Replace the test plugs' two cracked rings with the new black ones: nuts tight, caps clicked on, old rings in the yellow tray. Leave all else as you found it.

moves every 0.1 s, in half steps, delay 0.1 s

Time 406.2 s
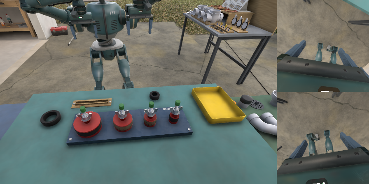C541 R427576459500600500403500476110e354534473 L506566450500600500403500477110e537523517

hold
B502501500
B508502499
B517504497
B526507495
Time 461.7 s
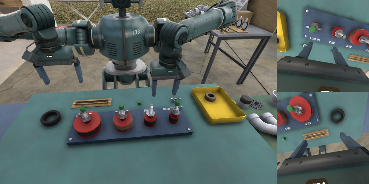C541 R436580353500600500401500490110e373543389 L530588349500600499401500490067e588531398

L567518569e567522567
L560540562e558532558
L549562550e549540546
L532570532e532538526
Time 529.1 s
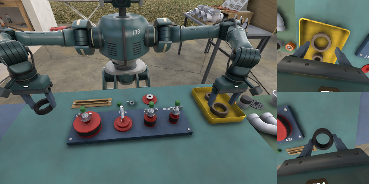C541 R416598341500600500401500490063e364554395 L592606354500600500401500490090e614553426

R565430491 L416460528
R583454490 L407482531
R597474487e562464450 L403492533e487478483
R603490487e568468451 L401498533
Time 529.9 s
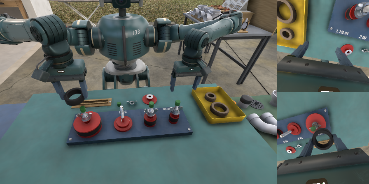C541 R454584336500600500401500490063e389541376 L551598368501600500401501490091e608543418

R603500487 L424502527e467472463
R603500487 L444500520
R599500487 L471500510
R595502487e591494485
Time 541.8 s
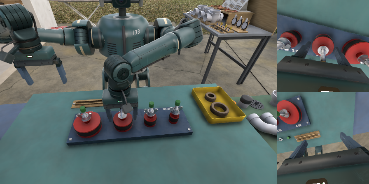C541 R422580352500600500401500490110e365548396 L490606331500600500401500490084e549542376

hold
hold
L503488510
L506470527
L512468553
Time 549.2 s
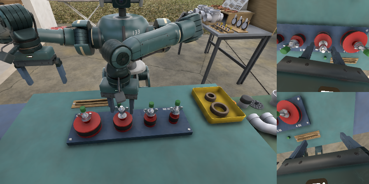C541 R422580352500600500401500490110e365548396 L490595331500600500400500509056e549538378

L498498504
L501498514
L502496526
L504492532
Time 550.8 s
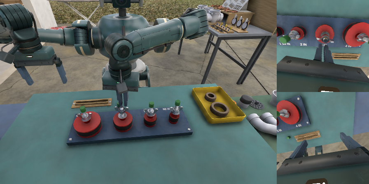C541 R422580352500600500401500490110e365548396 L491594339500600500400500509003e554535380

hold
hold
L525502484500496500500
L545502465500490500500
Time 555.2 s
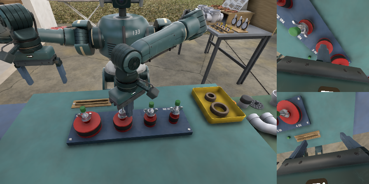C541 R422580352500600500401500490110e365548396 L496597328500600501429501429000e552536379

L440502494498488500500
L442502524498488500500
L462500549498490500500
L490500561500490502500e527464516
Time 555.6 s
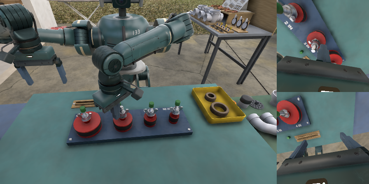C541 R422580352500600500401500490110e365548396 L484597328500600500436500423000e540538377

L524500556500488502500e551464518
L549502540502488500500e561476516
L562502508502488500500
L560502476500488500500
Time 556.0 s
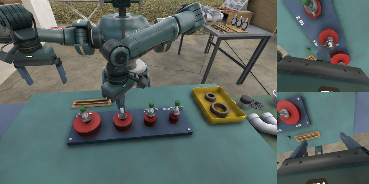C541 R422580352500600500401500490110e365548396 L490598338500600500442500418000e549532381

L538502451500488498500
L511502437500488498500
L476502444500490500500
L453502460500490500500
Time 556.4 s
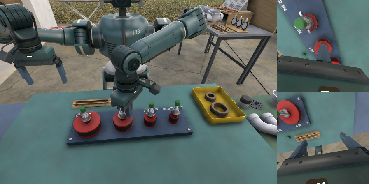C541 R422580352500600500401500490110e365548396 L496598328500600500450500413000e551534380

L440502492498488500500
L442502522498488500500
L460500549498488500500
L487500563500490500500e523464518
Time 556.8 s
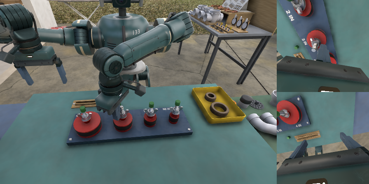C541 R422580352500600500401500490110e365548396 L484598328500600500458500409000e540537378

L522500556500490502500
L541500541502490502500
L519500517502492500500
L484500497
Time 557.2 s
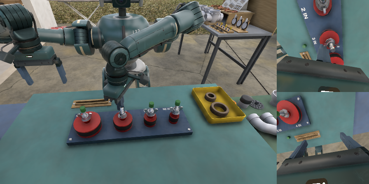C541 R422580352500600500401500490110e365548396 L489598338500600500465500406000e548531381

L467502482
L474500472500500500540
L485500481500500500540
L494500494500500500540
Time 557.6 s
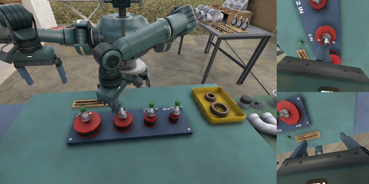C541 R422580352500600500401500490110e365548396 L483599334500600500466500406004e543533380

L498500500500500500540
L500500500500500500540
L500500500500500500537
hold
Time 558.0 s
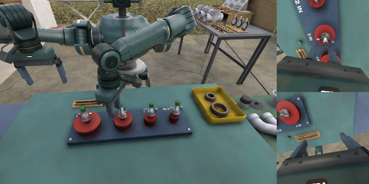C541 R422580352500600500401500490110e365548396 L483599334500600500466501406040e541534379

hold
hold
hold
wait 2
L519500493500498500500
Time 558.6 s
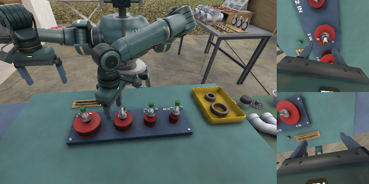C541 R422580352500600500401500490110e365548396 L483599334500600500466500406063e541534379

L533502488500494500500
L535502487500494500500
L527502490500494500500
L514502495
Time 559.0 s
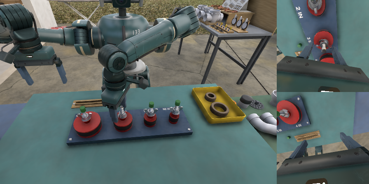C541 R422580352500600500401500490110e365548396 L488599332500600500469500405063e545534379

hold
hold
L500500500500500500460
L500500500500500500460
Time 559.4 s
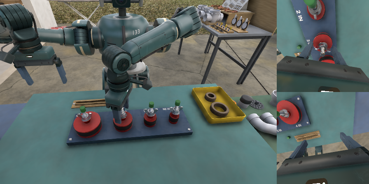C541 R422580352500600500401500490110e365548396 L490599331500600500470500405063e547534379

L500500500500500500460
L500500500500500500460
L500500500500500500490
L500500500500500500490
L500500500500518500490
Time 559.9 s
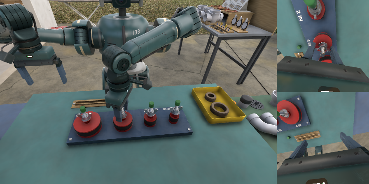C541 R422580352500600500401500490110e365548396 L490599331500600500470500405048e547534379

L500500500500554500500
L500500500500578500500e506508498
L500500500500584500500
L500500500500578500500
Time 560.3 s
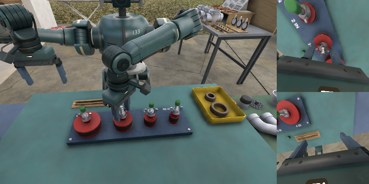C541 R422580352500600500401500490110e365548396 L490599331500600500439500421048e547535379

L500500500500570500500
L500500500500564500500
L500500500500560502500
L502500500500560502500
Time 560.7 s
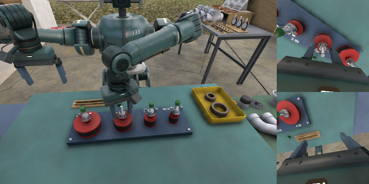C541 R422580352500600500401500490110e365548396 L490599331501600500407500464048e548538378

L502500500500562500500
L502498500500548500500e502502500
L502498500500524500500
L502500502500510500500
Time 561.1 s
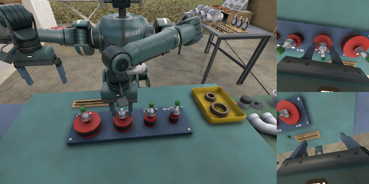C541 R422580352500600500401500490110e365548396 L490599331500600500400500503049e549540377

hold
hold
hold
L502500502500504500515
hold
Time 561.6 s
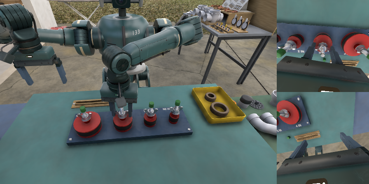C541 R422580352500600500401500490110e365548396 L490599331500600500400500506048e549540377

hold
hold
hold
hold
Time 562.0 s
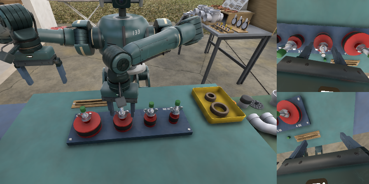C541 R422580352500600500401500490110e365548396 L490599331500600500400500508063e550540377

L500484502500498500500
L497458508
L492450531500494500500
L483468567502488500500
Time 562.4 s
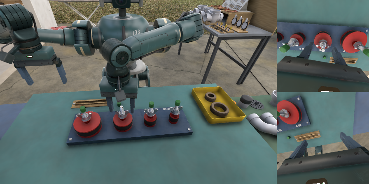C541 R422580352500600500401500490110e365548396 L490593333500600499400500506063e550538378

L477490591502486500472e519464519
L475506596500484500500
L475526590500486500500
L480550577502488500500
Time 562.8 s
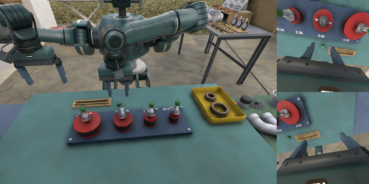C541 R422580352500600500401500490110e365548396 L485592352500600499400500496048e553530382

L486562553502490500500
L492560527
L497544510
L500520502
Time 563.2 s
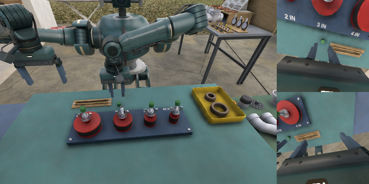C541 R422580352500600500401500490110e365548396 L482604362501600500401501490035e553532381

hold
hold
hold
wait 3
L500528500e496504498
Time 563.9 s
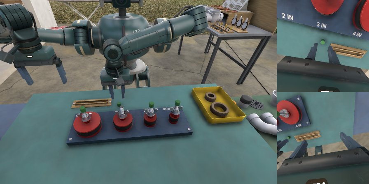C541 R422580352500600500401500490110e365548396 L482606362500600500400500490035e553533381

L500554500
L500558500
L500548502
L500528502
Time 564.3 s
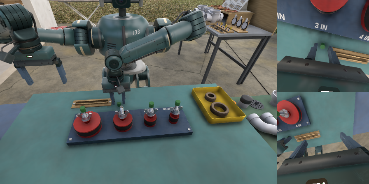C541 R422580352500600500401500490110e365548396 L482616362500600500401500490035e551536379

L500508500
hold
L500500500500500500465
L500500500
hold
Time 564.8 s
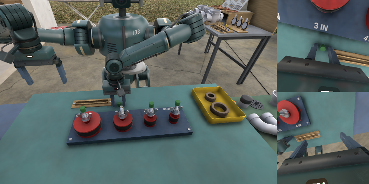C541 R422580352500600500401500490110e365548396 L482618362500600500400500490033e551538378

hold
hold
hold
L500496500
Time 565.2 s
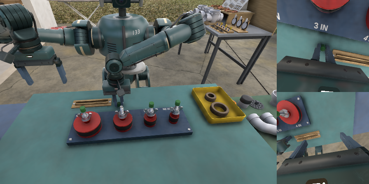C541 R422580352500600500401500490110e365548396 L482618362500600500400500490016e551538378

L500472500
L500444498
L500420496
L502410494500500500500e508460523
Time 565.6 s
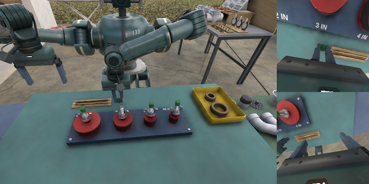C541 R422580352500600500401500490110e365548396 L482610362500600500400500490016e552536379

L506410478e507464521
L511416459e501478512
L517436437e496494504
L520460421e490506495
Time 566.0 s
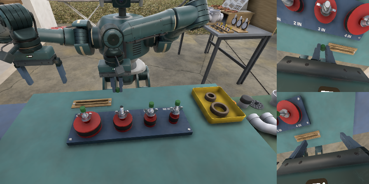C541 R422580352500600500401500490110e365548396 L484590355500600500400500490016e553529383

L522480411
L522492411
L519500427
L514502447
